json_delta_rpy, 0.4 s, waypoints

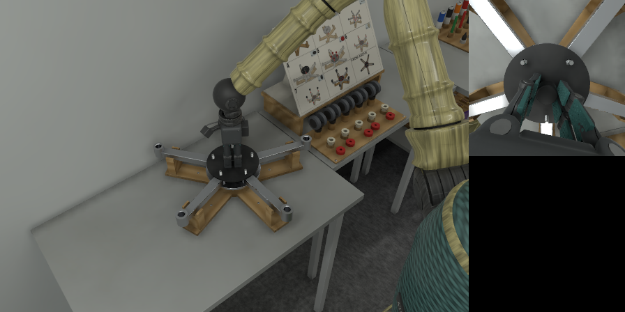R 561 -498 107, 1 0 -100, 6 -100 0, 34. Camera 502 416 1033, 4 -70 -71, -100 -1 -4

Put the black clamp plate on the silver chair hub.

{"arm": {"position": {"x": -1.0, "y": 0.3, "z": -1.4}, "grip": 0.45}}
